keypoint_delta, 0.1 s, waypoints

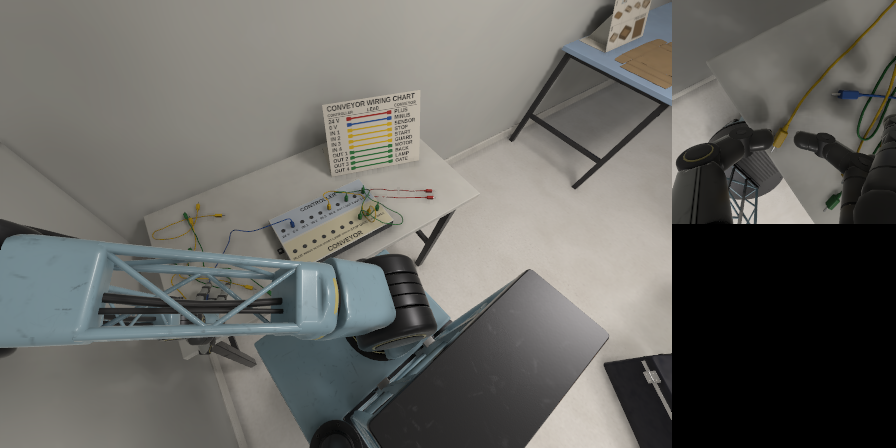R -390 944 210, -10 98 18, -2 -18 98, 24, tips 0 -25 158, 30 124 157, 0 22 160, -30 122 160. Base. Head -37 58. Camera 970, 0 85 53, 100 0 0

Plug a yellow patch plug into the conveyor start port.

R509442524494498502487499493t500500500i500500500m500500500r500504496 B500500499 E503500
